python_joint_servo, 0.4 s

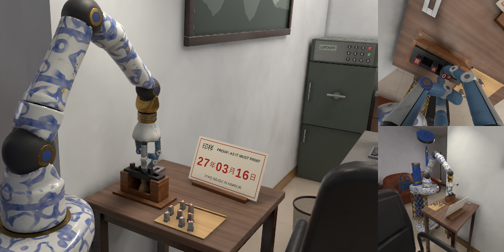R joints 2 26 -5 110 7 43 86, 494 -33 117, 2 5 -100, -13 -99 -5, 24, tips 0 29 102, 13 7 150, -13 8 150. Torso joints 532. Base. Camera -551 -672 608, 87 41 -28, 43 -90 3
arm.servo_j([0.039, 0.461, -0.080, 1.925, 0.122, 0.746, 1.498])
arm.gripper.move(0.024)
arm.move_thumb(0.000, 0.029, 0.102)
arm.move_index(0.013, 0.007, 0.150)
arm.move_middle(-0.013, 0.008, 0.150)
torso.move(0.532)
base.move(0.000, 0.000, 0.000)

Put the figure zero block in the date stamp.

arm.servo_j([0.043, 0.474, -0.077, 1.921, 0.126, 0.742, 1.492])
arm.gripper.move(0.008)
arm.move_index(0.009, 0.007, 0.148)
arm.move_middle(-0.009, 0.006, 0.148)
